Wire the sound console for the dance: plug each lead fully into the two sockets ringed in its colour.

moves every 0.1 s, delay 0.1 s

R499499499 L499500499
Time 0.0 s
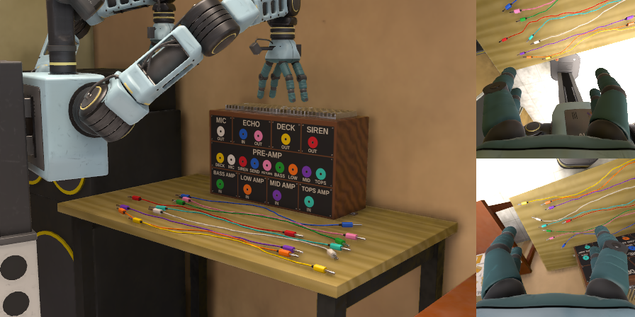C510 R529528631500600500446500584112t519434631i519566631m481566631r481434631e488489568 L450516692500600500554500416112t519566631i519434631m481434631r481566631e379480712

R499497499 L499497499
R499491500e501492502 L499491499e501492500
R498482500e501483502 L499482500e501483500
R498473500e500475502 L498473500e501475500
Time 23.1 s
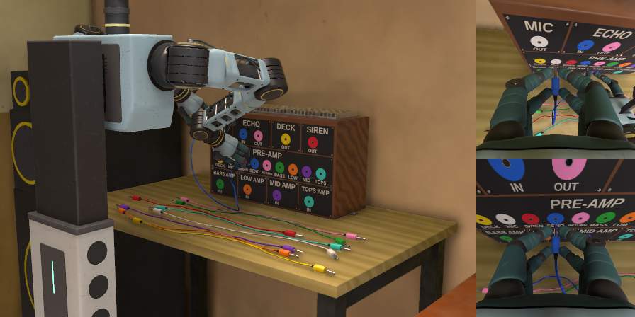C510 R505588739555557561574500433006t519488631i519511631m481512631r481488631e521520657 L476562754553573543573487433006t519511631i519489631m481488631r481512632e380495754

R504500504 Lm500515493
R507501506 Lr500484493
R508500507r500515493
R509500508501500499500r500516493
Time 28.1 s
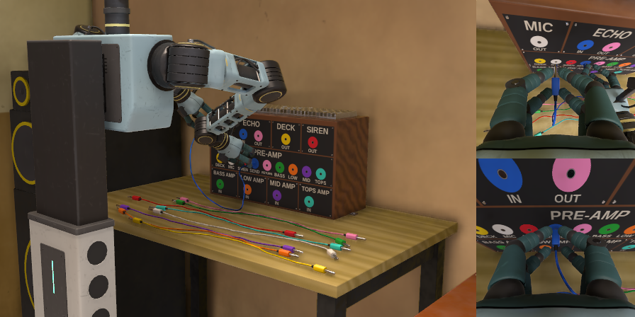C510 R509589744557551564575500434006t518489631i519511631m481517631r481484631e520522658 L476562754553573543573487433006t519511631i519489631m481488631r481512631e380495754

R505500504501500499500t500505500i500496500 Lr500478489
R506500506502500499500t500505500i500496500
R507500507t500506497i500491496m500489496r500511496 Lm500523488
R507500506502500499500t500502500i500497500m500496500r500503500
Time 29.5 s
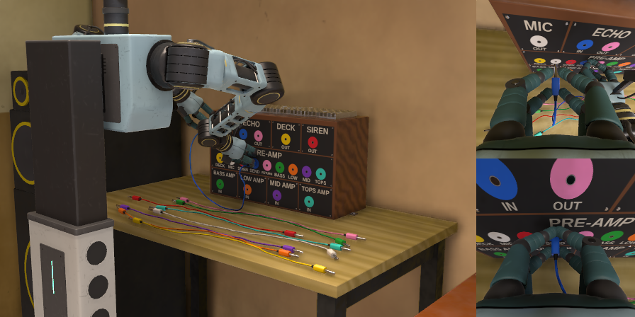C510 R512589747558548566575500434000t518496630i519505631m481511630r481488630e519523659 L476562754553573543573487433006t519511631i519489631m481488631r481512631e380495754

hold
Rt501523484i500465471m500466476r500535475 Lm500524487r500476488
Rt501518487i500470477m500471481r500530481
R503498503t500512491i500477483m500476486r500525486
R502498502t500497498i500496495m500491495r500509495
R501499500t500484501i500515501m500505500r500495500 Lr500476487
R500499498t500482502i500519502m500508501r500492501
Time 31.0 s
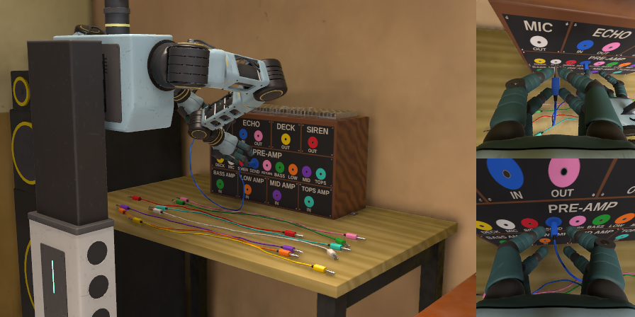C510 R504586738559556558570500429027t518478631i519522631m481520632r481480631e521520658 L476562754553573543573487433006t519511631i519489631m481488631r481512631e380495754

R512505453499523500500i500499500 L514502485503499501500m500525486
R531509452500524500500t500501500i500499500 L526505474505499502500
R542511453500523500500i500499500 L537506470507499503500r500475486
R544511455500522500500 L542506474508498503500
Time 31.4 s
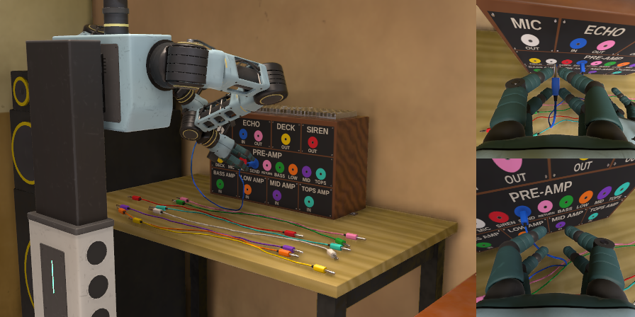C510 R509588722571557541550500413025t518480631i519521631m481520632r481480631e522523656 L481564749551573546574491433006t519511631i519489631m481488631r481512631e387494754

R535508464499518500500 L538504488508498503500r500474486
R524505475499513499500 L531502503507499502500
R512502486 L519500510
R505501493500503499500 L510499510
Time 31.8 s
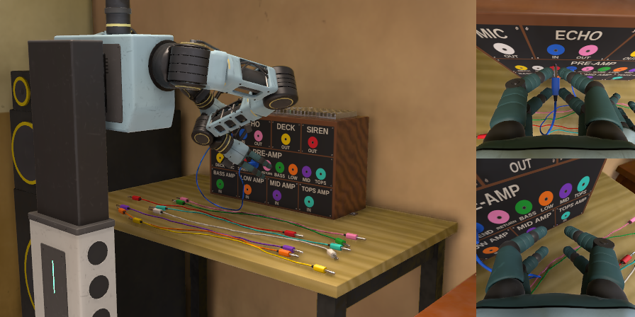C510 R520591711577558528534500406024t518480631i519520631m481520632r481480631e527525649 L493565745547570553575499434006t519511631i519489631m481488631r481512631e406494751

L504499505
Lm500526486
hold
hold
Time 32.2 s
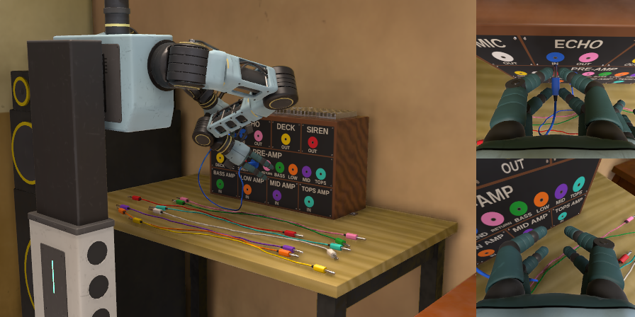C510 R522591709578557525531500405024t518480631i519520631m481520632r481480631e528525648 L496565748547570554575500434006t519511631i519489631m481488631r481512631e408495750

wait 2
Lr500473486
Lm500526486
R499499500 L499499500m500526485
Lr500473485
hold
L499500499
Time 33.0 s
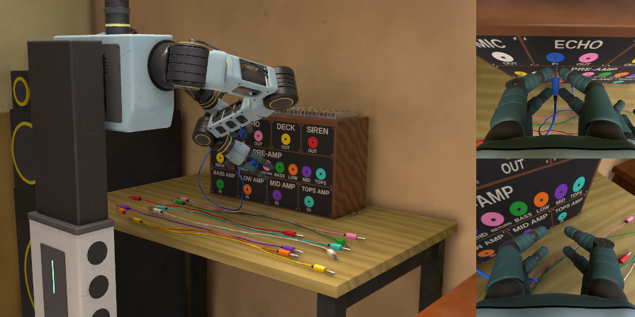C510 R522591710578557525531500405024t518480631i519520631m481520632r481480631e528525649 L496565748548570554575500434006t519511631i519489631m481488631r481512631e408495750

hold
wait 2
L500500501
L502500503m500527485
L504501506r500472485
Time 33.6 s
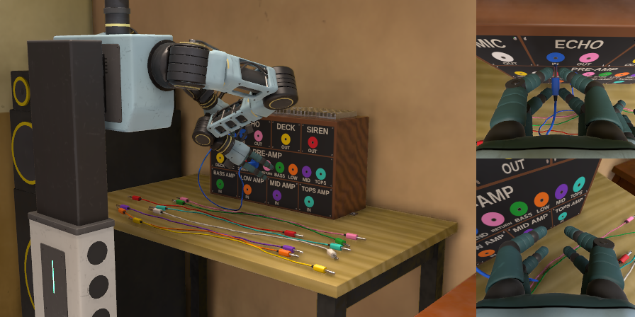C510 R522591710578557525531500405024t518480631i519520631m481520632r481480631e528525649 L496565749548570554575500434006t519511631i519489631m481488631r481512631e408495750

L506501508499500501500
L507500509500501500500
L507499508502501499500
L506498506506500495500m500527484r500472484
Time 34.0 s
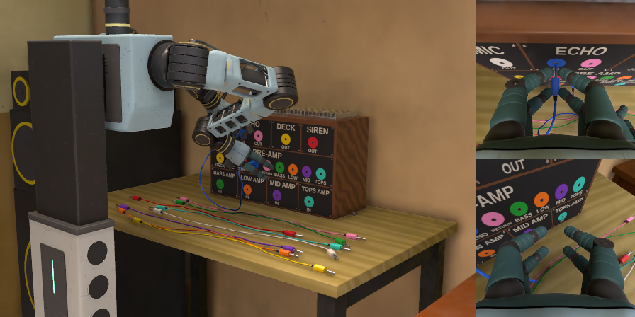C510 R522591710578557525531500405024t518480631i519520631m481520632r481480631e528525649 L498566751547570553575500434006t519511631i519489631m481488631r481512631e409495750

L505497505510500491500
L503497504513500488500
L502498503515500487500
L502499502512500488500
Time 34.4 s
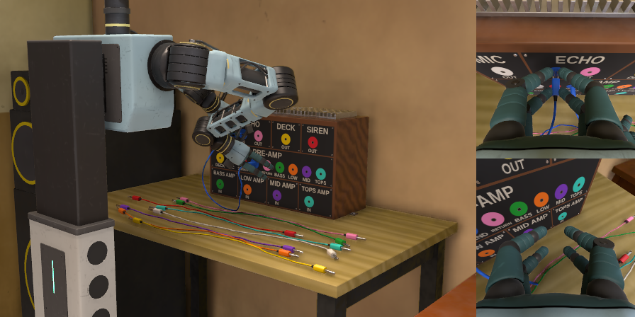C510 R522591710578557525531500405024t518480631i519520631m481520632r481480631e528525649 L500565754554559560575500433006t519511631i519489631m481488631r481512631e409497750

L502499501509500491500
hold
hold
hold
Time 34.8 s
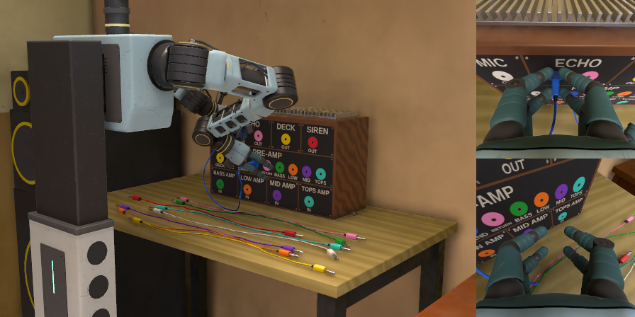C510 R522591710578557525531500405024t518480631i519520631m481520632r481480631e528525649 L501565754559548565575500433006t519511631i519489631m481488631r481512631e411500750

hold
L502500502503500498500
L503500504506500495500m500527484r500471483
L506501507510499491500
L508501510513499488500
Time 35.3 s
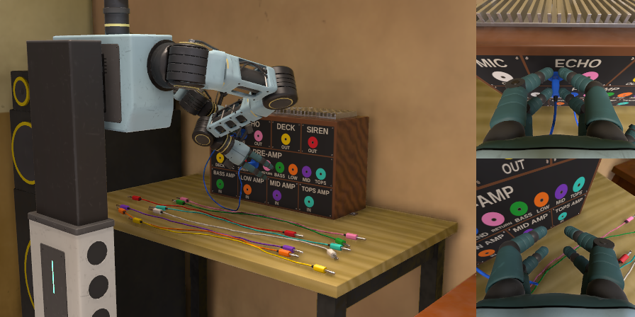C510 R521591710578557525531500405024t518480631i519520631m481520632r481480631e528525649 L501565754560545567574500433006t519511631i519489631m481488631r481512631e411500750

L509502510513500488500
L507502509511500490500m500528485
L505501507
hold
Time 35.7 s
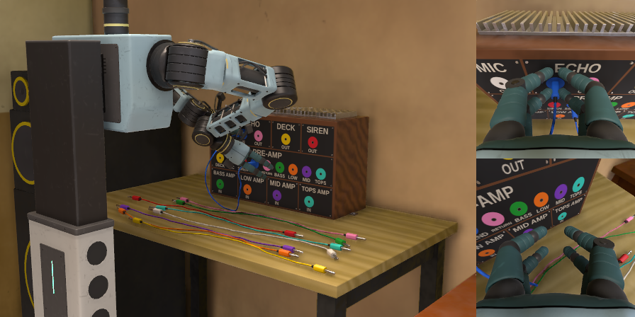C510 R521591709578557526531500405024t518480631i519520631m481520632r481480631e528525649 L502565756564528571575500433006t519511631i519489631m481488631r481511631e414505749

hold
hold
R508503494500504500500 L504501506t500494500i500506500m500507498r500492498
R516504486500508500500 L502500504t500505500i500494500m500499499r500502499
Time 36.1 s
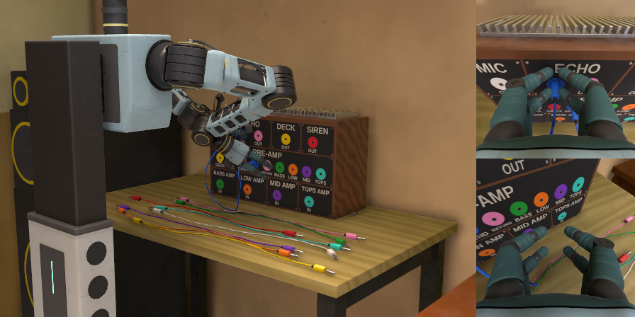C510 R521591709578557525531500405024t518480631i519520631m481520632r481480631e528525649 L502565756565526572575500433006t519511631i519489631m481488631r481511631e415506749

R529507474500513500500 L500501502t500510500i500490500m500495500r500506500
R538509464500518501500 L497501498t500513500i500488500m500494499r500506499
R545510456500521500500 L496500496t500512500i500487500m500494499r500506499
R547510452500523500500 L495498494500500501500t500508500i500490500m500496500r500504500
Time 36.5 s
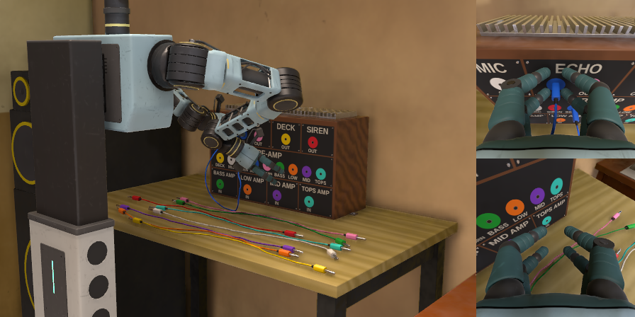C510 R532593700581557513515500401024t518480631i519520631m481520632r481480631e531526644 L503565756565525572575500433020t519519631i519483631m481483630r481517630e415506749

R548510451500523500500 L490494489497500503500t500501500i500498500m500498501
R548510451500523500500 L485491483493499506500t500498500i500502500r500501501
R548510452500523500500 L479488478490496507500t500497500
R548510452499523500500 L475487473489491507500t500498500
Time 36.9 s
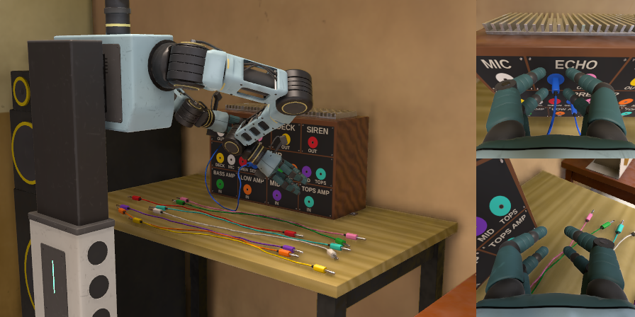C510 R546597686581558494492500400024t518480631i519520631m481520632r481480631e536527633 L500564753564529572575500434028t519522631i519478631m481480631r481520630e413504750

R548510453499524500500 L472488471490485504500
R547512453500523500500 L471491470491480501500
R544517457500523499500 L471496474493477499500
R540521460500522499500 L472501479494476499500
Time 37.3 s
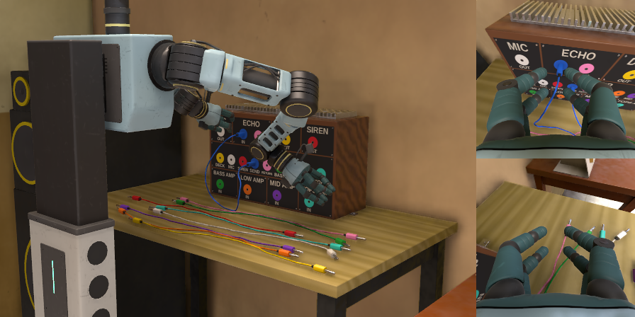C510 R565601667575558469462500407024t518480631i519520631m481520632r481480631e539527623 L490560743549542576585495448024t519520631i519480631m481480631r481520631e414502749

R534525467500520500500 L472509488495475499500e520515490
R527524474500516500500e496511504 L473518497495475499500e519509490
R517519482500510500500 L474524504496475499500e518504489
R509511489500505500500 L474526507496475499500e517501489
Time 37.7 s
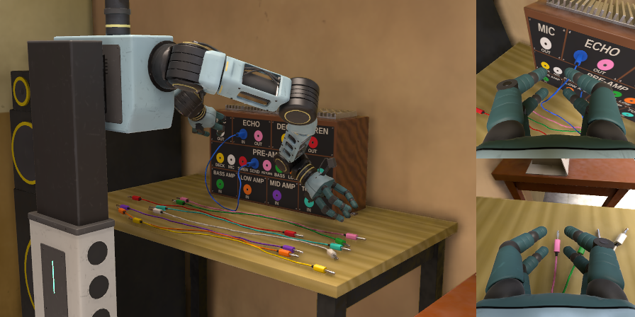C510 R577610656567557452442500418024t518480631i519520631m481520632r481480631e538531621 L481564739527546585596492474024t519520631i519480631m481480631r481520631e420506746

R503505495 L474527508496475499500e515500490
L474527508496475498500e513500491
L474528509496475498500e511500492
R499499500 L474528510496475498500e507507495
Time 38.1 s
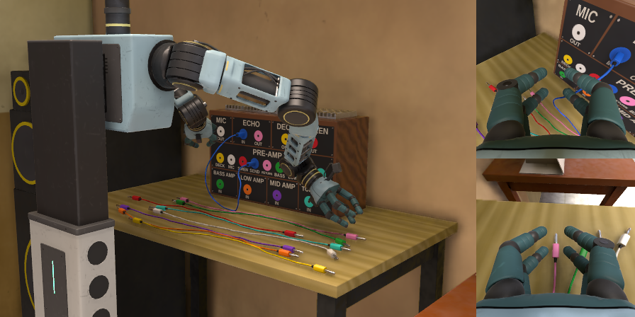C510 R578612654565558450440499420024t518480631i519520631m481520632r481480631e538532622 L473572742506549587599490499024t519520631i519480631m481480631r481520631e425506743

L475527510496475498500e502513500
L474527509496475497500e498519502
L474528509497476497500e494523504
L476530509497476497500e494525503
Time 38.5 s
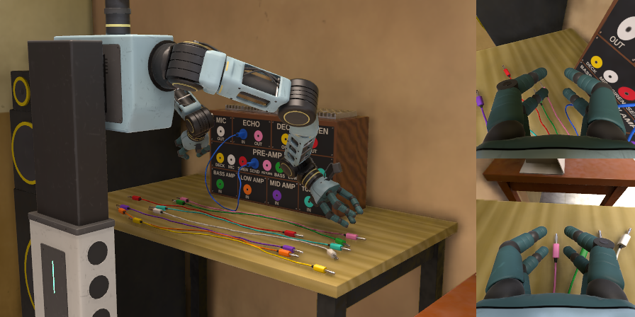C510 R579612654565558451440499420024t518480631i519520631m481520632r481480631e538532622 L463583745480554582594487532024t519520631i519480631m481480631r481520631e427510742

L482535511496477500500
L489541513495478503500
L497546516494480506500
L502548517494482507500
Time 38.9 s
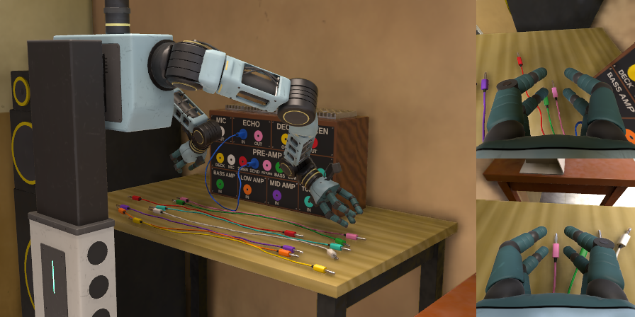C510 R578612654565558451440500420024t518480631i519520631m481520632r481480631e538532622 L457596749458556571582490557024t519520631i519480631m481480631r481520631e426519742

L502543515494486506500
L501534511495490504500
L499521507
L499511504
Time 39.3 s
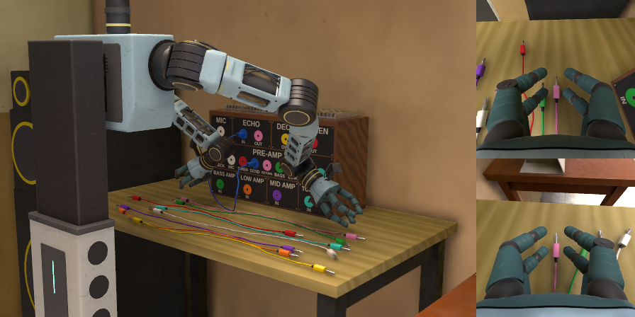C510 R579612654565558451440499420024t518480631i519520631m481520632r481480631e538532622 L458610754442557559571500570024t519520631i519480631m481480631r481520631e429531736

hold
L499501500
hold
hold
hold
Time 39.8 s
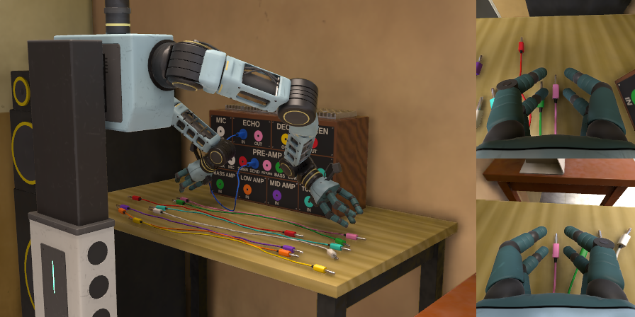C510 R579612654565558451440499420024t518480631i519520631m481520632r481480631e538532622 L457612754442557558571500570024t519520631i519480631m481480631r481520631e430533734

hold
R498499500
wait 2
R498504500500501499500 L497504503
R498510500500502499500 L495508507
R498517501500503499500 L494516508
R499520501 L494520507
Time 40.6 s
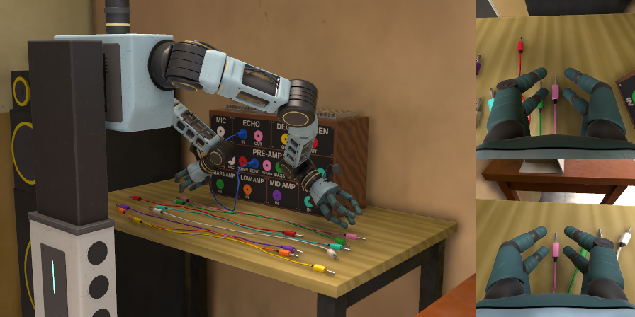C510 R578613654565557450439500421024t518480631i519520631m481520632r481480631e537533623 L457613755442557558571500570024t519520631i519480631m481480631r481520631e429534734

R499518500501502500500 L496520502
R499513500 L499516498
R498507499 L502510494
Rt500505500i500495500m500494500r500506500 L503505493t500496500i500504500m500505500r500495500
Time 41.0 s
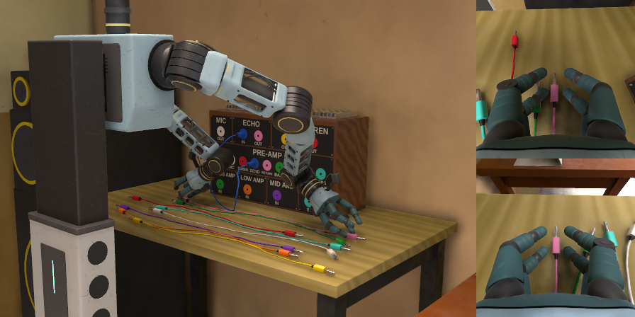C510 R578619654564557448437500422024t518480631i519520631m481520632r481480631e535537626 L456619757442557558571500571024t519520631i519480631m481480631r481520631e430538732

L502502494
R499500500t500505500m500494500r500506500 L500501496t500495500m500504500r500495500
Rt500505500i500495500m500494499r500506499 Lt500495500i500504500m500504500r500495500
Rt500505500i500495500m500494499r500506499 Lt500496500i500504500m500504500r500495500
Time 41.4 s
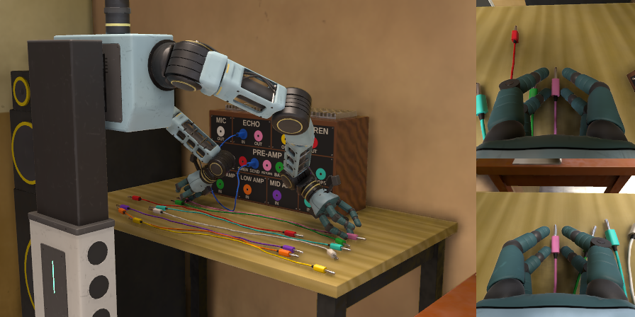C510 R578621654564557449437500422015t518485631i519516631m481516632r481485631e534538626 L457621755442557558571500570017t519516631i519483631m481486631r481516631e431539730

Rt500505500m500493499r500506500 Lt500495500m500504500r500499500
R499499500t500505500i500495500m500499499r500500499 L500499499t500495500i500504500m500499500r500500499
R498496501t500505500i500495500m500499499r500500499 L501496498t500495500i500504500r500500499
R496492503t500498500i500500501m500496499r500501499 L502492497t500500499i500501500m500503499r500496499
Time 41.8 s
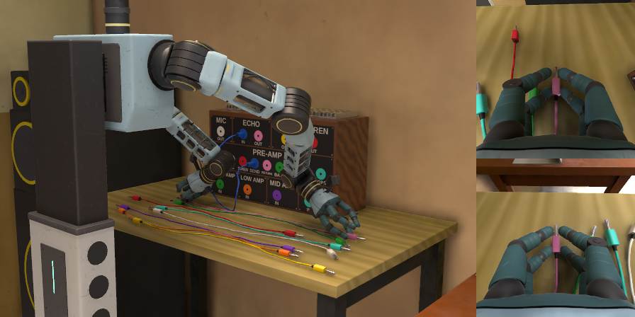C510 R578621654564557449437500422004t518491631i519511631m481515632r481487632e534538626 L457621755442557558571500570007t519510631i519487631m481487631r481515632e431539729

R491484507500498500500i500502500r500503499 L503485495501502500500t500502500m500503500r500496500
R485477511500495500500i500502500m500495499r500503500 L502479493501505499500
R477472518500489499500m500495499 L499475492501510498500m500503500r500496500e496476517
R470470524500483499500r500504499 L495473492502516497500
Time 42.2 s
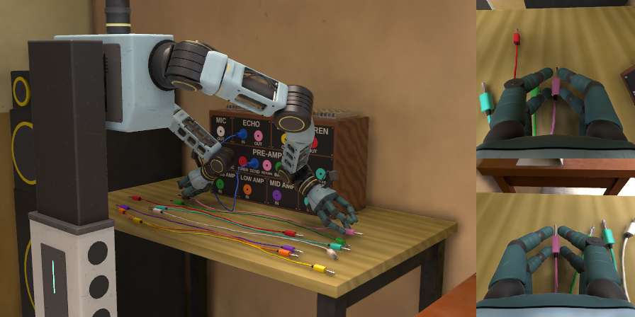C510 R576617657565558450439500421005t518489631i519511631m481514632r481486631e536535625 L459617753444557560573500569006t519510631i519488631m481487632r481514632e431537731

R466469529499479499500m500495499r500505499 L491472492502520496500m500504499r500495499
R463469532499477500500m500495498 L489472493502522496500i500501500
R460473535499476500500r500506498 L488472493502523496500m500505498
R459477537500476500500m500494498 L489473494502524496500r500495498
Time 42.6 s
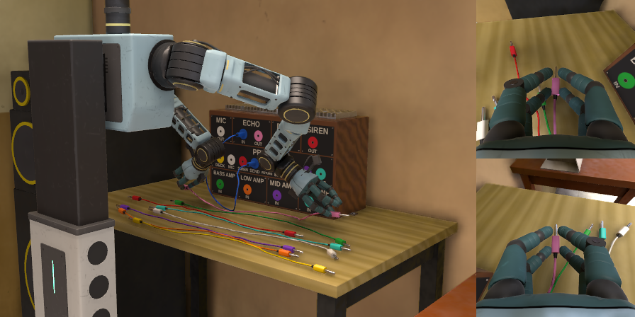C510 R566607666575557466458500409006t518489631i519511631m481513632r481486632e538530624 L457607751461558571586495552006t519511631i519488631m481486632r481513632e427527739

R457482540500475500500m500494498r500507498 L492473493501524496500m500506498
R456485541500475500500e495493523 L496473493500524497500r500494497
R456487542500475500500r500507497 L502473493499523499500m500506497
R456488542500476500500m500493497r500508497 L508473494498524501500
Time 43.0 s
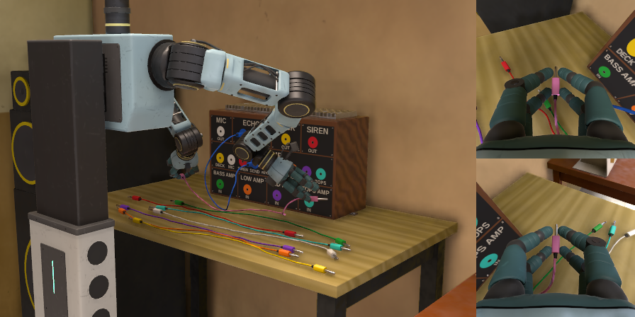C510 R554600678581557485482500402006t518489631i519511631m481513632r481487632e537527629 L455599749483558580595490528006t519511631i519489631m481487632r481513632e421516745

R456488542500476500500 L513473494498524502500m500507497r500493497
R455488542500475500500r500508497 L515473493498524502500
R456488542500475500500m500492497 L516473493498524503500
R456488542500475500500r500508496 L516473493498524503500m500508497e484473505
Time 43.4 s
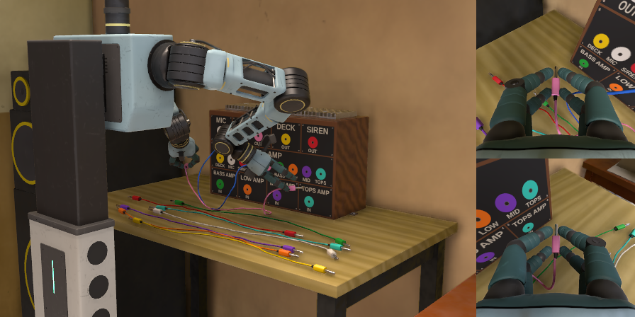C510 R537596695581557512514500401006t518489631i519511631m481513632r481487632e534526638 L460589747508560579600491497006t519511631i519489631m481487631r481513631e418506747

R456488542501475500500r500509496 L516473493499524503500r500492497e479479507
R456488542501475500500m500491497 L516473493499524503500e472486510
R457488542501475500500 L516473492499524503500e470488510
R461489541500475500500 L516473492499524503500m500509497r500491497e470484508
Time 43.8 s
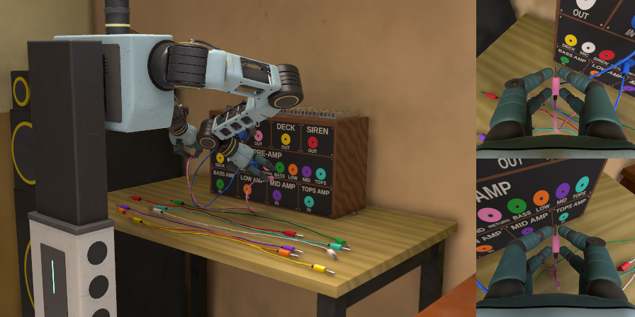C510 R522592710574557535542500409006t518489631i519511631m481513632r481487631e530524646 L466580745527562573595494469006t519511631i519489631m481487631r481513631e412498749

R475490540500475500500m500490496r500509496 L516473493499524502500
R490493537500477501500r500510496 L516474493500523502500
R505496530500481501500 L513479494500519502500m500510497r500490497
R512498522501487501500m500489496 L510484494500514502500
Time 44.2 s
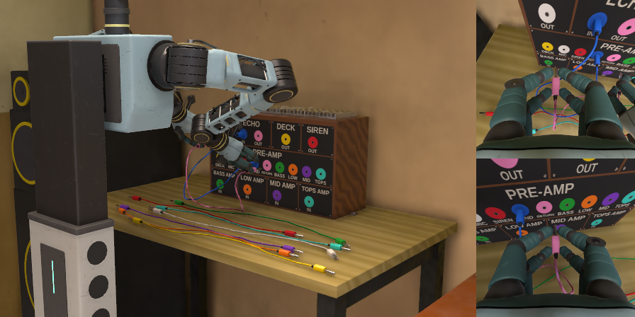C510 R511589725562557554566500425006t518489631i519511631m481513632r481488631e527520651 L472571742544564562583497444006t519511631i519489631m481487631r481513631e402492751

R511499513501492500500
R508499506r500511496
R503499501500499500500 L500499499500501500500m500511496r500489496
Rm500488495 L499499499
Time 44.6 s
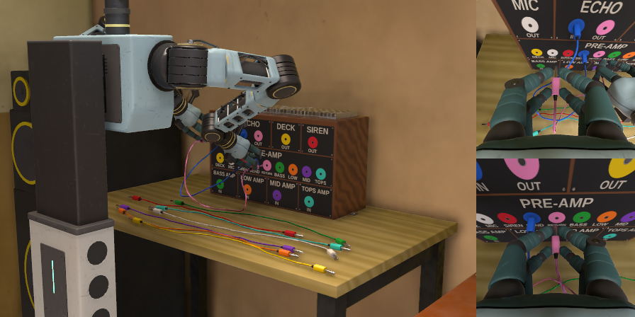C510 R514588731554557561575500434006t518489631i519511631m481513632r481488631e529518649 L475567741550565556576498435006t519511631i519489631m481487632r481513632e399489751

hold
hold
R500500499m500487495r500512496 Lr500488495
Lm500512495
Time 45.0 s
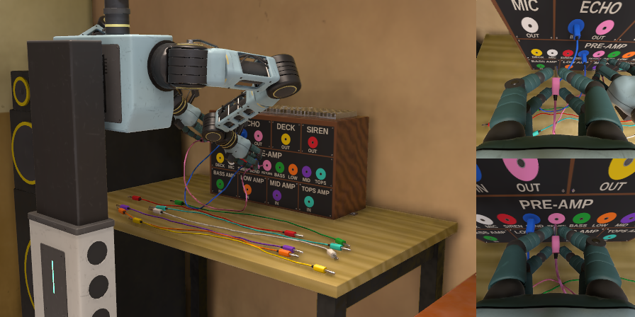C510 R514588731554557561575500434006t518489631i519511631m481513631r481487631e529518649 L475567741551565556575498434006t519511631i519489631m481487632r481513632e398488751

hold
hold
R501500501r500513495
R503500502m500486494 Lr500487494
